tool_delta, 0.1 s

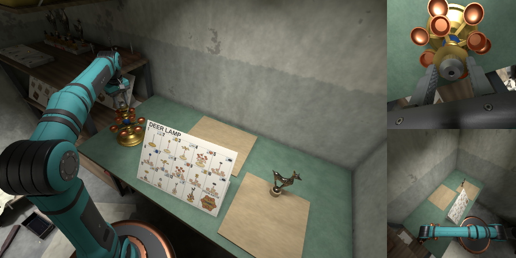R -357 562 801, 0 100 0, -63 1 -77, 42. Camera 805, 2 67 74, 100 -2 0

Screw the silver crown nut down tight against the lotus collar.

R500500500499500432500
